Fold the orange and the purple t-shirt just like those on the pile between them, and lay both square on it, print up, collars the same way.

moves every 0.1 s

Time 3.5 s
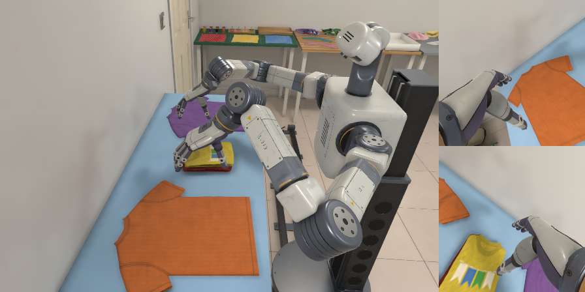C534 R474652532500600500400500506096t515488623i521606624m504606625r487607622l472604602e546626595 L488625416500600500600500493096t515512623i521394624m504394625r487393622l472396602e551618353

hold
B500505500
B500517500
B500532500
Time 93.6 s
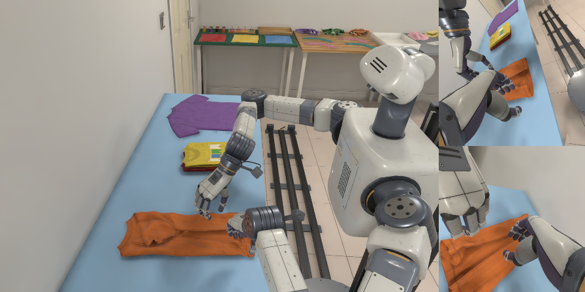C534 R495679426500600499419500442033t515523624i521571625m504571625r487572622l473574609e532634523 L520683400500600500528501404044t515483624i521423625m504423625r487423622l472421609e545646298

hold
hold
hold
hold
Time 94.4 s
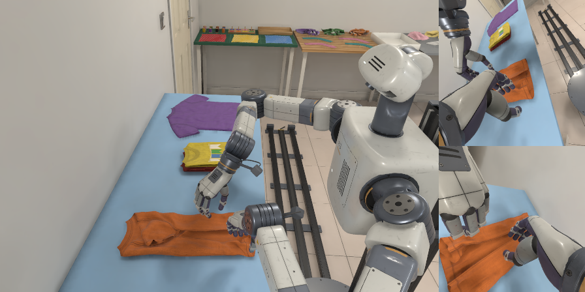C534 R495679427500600498419499442033t515523624i521571625m504571625r487572622l473574609e532634524 L520683401500600500528500404044t515483624i521423625m504423625r487423622l472421609e545646299

R500497500 L500497500
R500490500e500491500 L500490500e500491500
R500482500e500482500 L500482500e500482500
R500477500e500477500 L500477500e500477500
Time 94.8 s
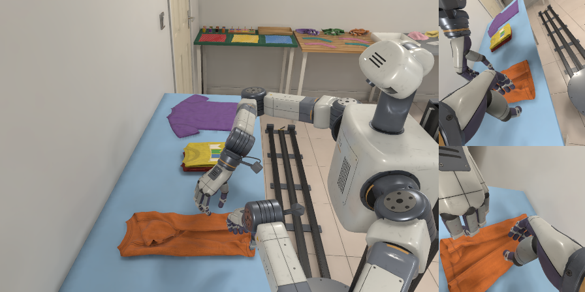C534 R495675427500600498419499442033t515523624i521571625m504571625r487572622l473574609e532630524 L520678401500600500528500404044t515483624i521423625m504423625r487423622l472421609e545642299

R501478500e500478500 L501478500e500478500
R500482500e500481500 L500482500e501481500
R499491500e500489500 L500491500e501488500
hold
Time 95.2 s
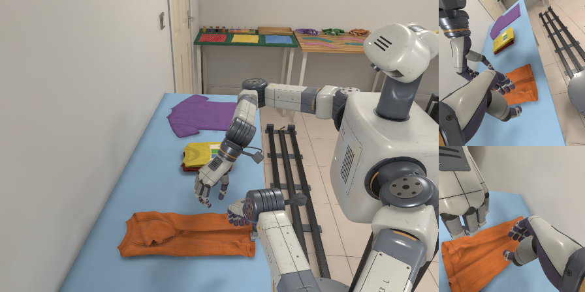C534 R495667427500600499419499442033t515523624i521571625m504571625r487572622l473574609e532622524 L520671401500600500528500404044t515483624i521423625m504423625r487423622l472421609e545634298

hold
R500499500
hold
L500499500
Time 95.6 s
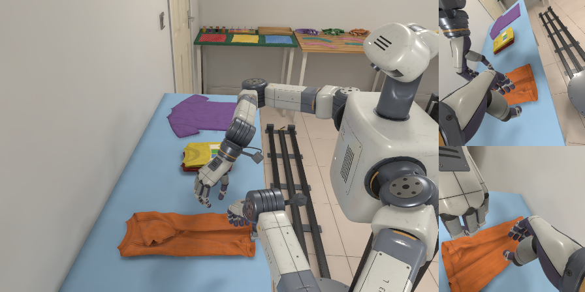C534 R495667427500600499419499442033t515523624i521571625m504571625r487572622l473574609e532623524 L520672401500600500528500404044t515483624i521423625m504423625r487423622l472421609e545634298

R503502502500501500500t500499500i500501500m500501500 L500501501500498500500
R508507506499503499500 L500505502501494499500
R514513511498505499500t500498500i500501500m500501500r500501500l500501500 L500510503501490498500
R518516514497507499500m500501500 L501512503501488498500
